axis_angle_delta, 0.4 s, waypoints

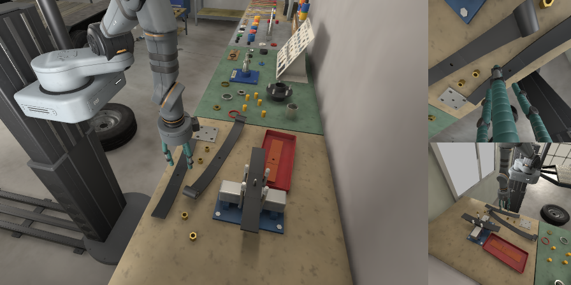R 414 -14 67, 0 14 -99, 0 -99 -14, 63. Base. Camera 633 -539 669, -14 72 -68, 98 21 2

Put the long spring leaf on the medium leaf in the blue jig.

position: -1.2 0.3 -2.4; rotation: -0.89 0.34 -0.30 0.4
base: 0.0 0.0 0.0
